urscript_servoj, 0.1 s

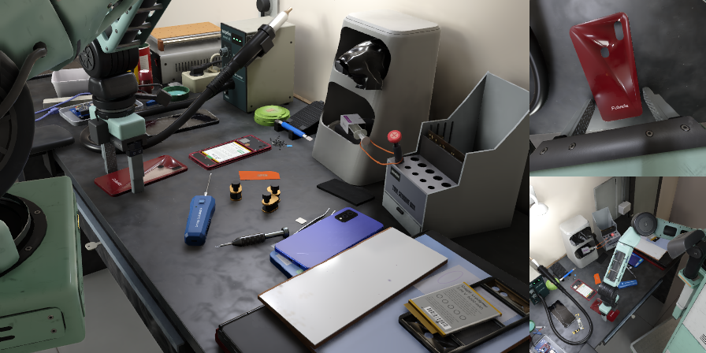R joints -45 69 43 92 -62 46 94, 374 401 13, -1 0 -100, 39 -92 0, 86. Torso joints 679. Camera 339 -527 493, 27 84 -47, 95 -31 0
servoj([-0.7860, 1.2085, 0.7563, 1.6063, -1.0887, 0.8058, 1.6350])
rq_move(57)
set_torso([0.679])

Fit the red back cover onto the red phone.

servoj([-0.7881, 1.2029, 0.7520, 1.6157, -1.0969, 0.7949, 1.6473])
rq_move(66)
